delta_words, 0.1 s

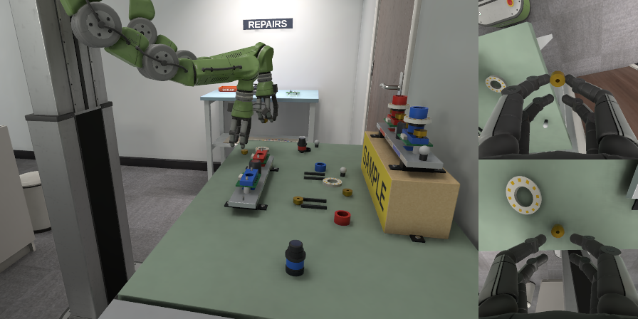R -5 320 1125, -12 99 2, -21 0 -98, 36, tips 19 -26 147, 18 26 146, -18 26 147, -18 -26 147. L 116 281 1328, 11 99 -6, 46 0 89, 20, tips 19 17 147, 18 -20 147, -18 -15 146, -18 14 146. Base. Camera 366, -1 33 95, 100 2 0

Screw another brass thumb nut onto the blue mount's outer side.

R right 0 close 1t500500500i500500500m500501500r500500500 L right 0 close 15t500496499i500506498m500501500r500499500
